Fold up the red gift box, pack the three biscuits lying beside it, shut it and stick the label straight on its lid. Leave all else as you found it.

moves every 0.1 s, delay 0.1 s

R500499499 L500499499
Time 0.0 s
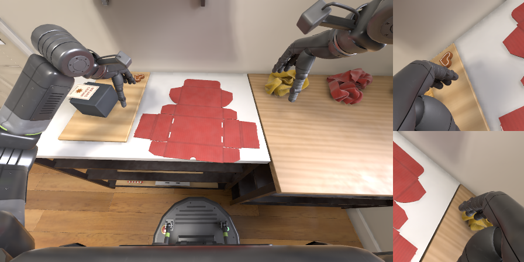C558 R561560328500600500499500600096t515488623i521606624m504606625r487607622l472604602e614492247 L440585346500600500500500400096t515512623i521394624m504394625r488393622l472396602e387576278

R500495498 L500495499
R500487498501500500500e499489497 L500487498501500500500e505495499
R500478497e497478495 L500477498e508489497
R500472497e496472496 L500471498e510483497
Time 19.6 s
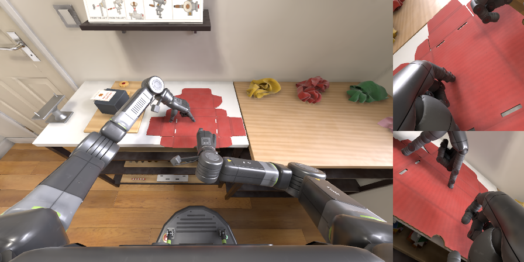C553 R507631330500594535500465594026t516518606i516576607m506544574r490540566l479539560e585608283 L484630365500600501400500497073t515513623i515394624m506457574r490460566l479461560e426591300

R498514506
R500505510
R501497512 Lt500496501
R501493511 Li500501500
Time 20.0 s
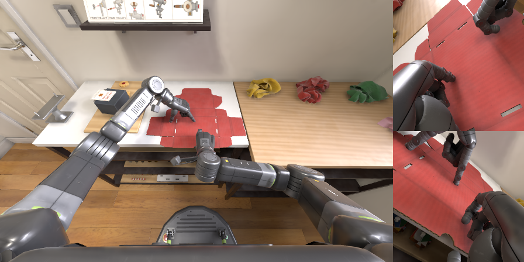C553 R507635333500594535500465594026t516518606i516576607m506544574r490540566l479539560e585609282 L484630365500600501400500497072t515513623i515394624m506457574r490460566l479461560e426591300

R500488510
R500484509499500500500
R500479512497501500500e497489514
R500476516494501500500 Lt500495502
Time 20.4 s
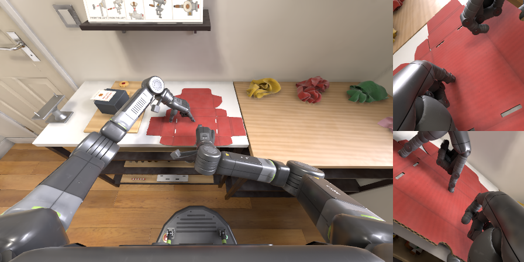C553 R507629337501594533501467594028t516517607i516576607m506544574r490540566l479539560e584607286 L484630365500600501400500497073t515514622i514395624m506457574r490460566l479461560e426591300

R500476521493500500500
R500480525492500500500t501502499
R500486528492500501500t501503499 Lt500494502i502500500
R500492531493500501500
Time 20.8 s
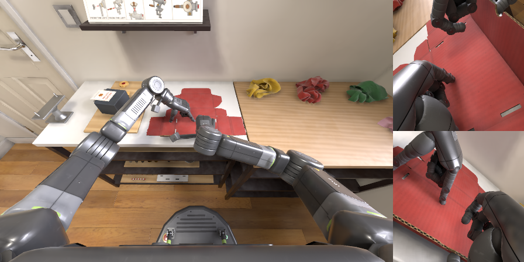C553 R507622345500597523500477597028t516517607i516576607m506544574r490540566l479539560e581601292 L484630365500600501400500497072t515513623i514395624m506457574r490460566l479461560e426591300

R501500531495500500500t501503498
R501506530496500500500
R501511526t500503498e496495506 Lt500494502
R500512521t500503499 Li502500500
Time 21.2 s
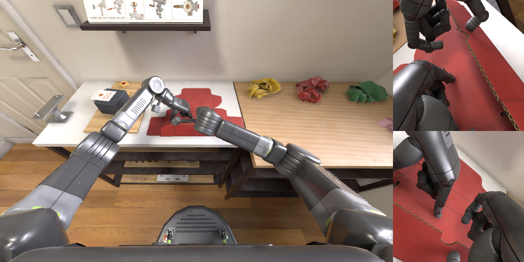C553 R507623355500598518500482598027t517518606i516576607m506544574r490540566l479539560e579599295 L484630365499600501400499497072t515513623i515395624m506457574r490460566l479461560e426591300

R500510512t500502499
R502502505
R506489494500501500500 Li503500500
R512476484500502500500t500501500
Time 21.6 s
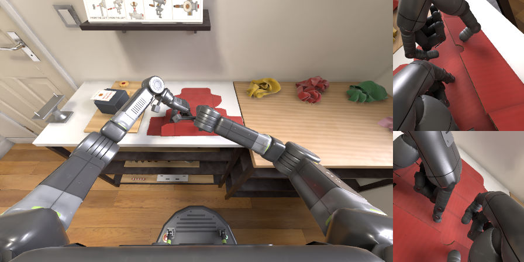C553 R507623357500598518501482598025t517520605i516576607m506544574r490540566l479539560e579598296 L484630365499600501400499497072t515513623i514395624m506457574r490460566l479461560e426591300

R523473478500504500500 Lt500494502
R534477478500505500500 Li503500500
R541485478500506500500t499499500e533495489
R544490479499506499500t500499501e536494485
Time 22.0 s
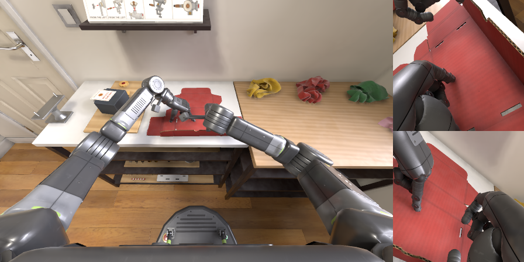C553 R519613348501598518507482598025t517520606i516576607m506544574r490540566l479539560e589596292 L484630365499600501400499497072t516513623i515395624m506457574r490460566l479461560e426591300

R544498480499505499500e536496480 Lt499493502
R544504482499505500500
R541517487499504500500t500499500
R534524494
